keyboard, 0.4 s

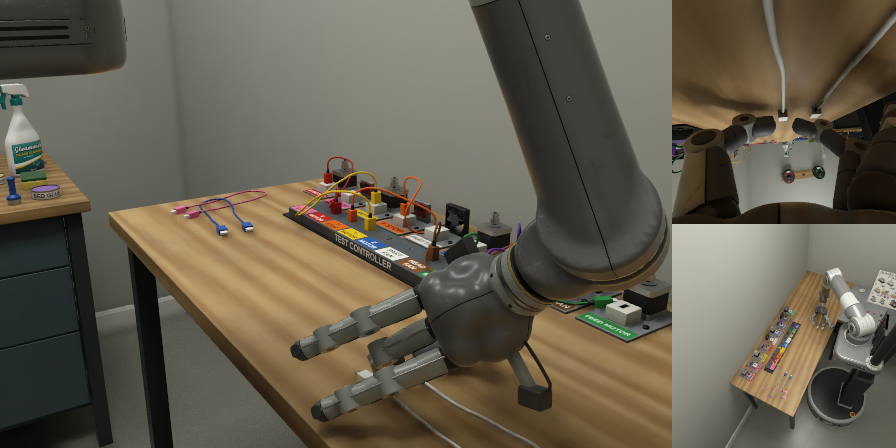R 72 359 619, -48 71 52, -81 -13 -57, 20, tips 0 -22 158, 30 125 156, 0 21 160, -30 124 157. Base. Camera 378, 0 31 95, 100 1 0

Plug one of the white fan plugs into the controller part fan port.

> f9 x1
